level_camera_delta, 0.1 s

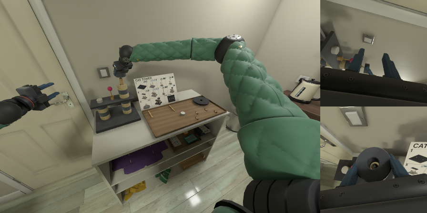R -285 236 766, -50 67 55, 74 0 68, 66. L -566 248 519, 6 0 100, 0 -100 0, 44. Base. Head -22 34. Camera 1468, 0 57 82, 100 -1 0

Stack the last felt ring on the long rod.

R495511500500500500490 L500500500 B500500500 E501500
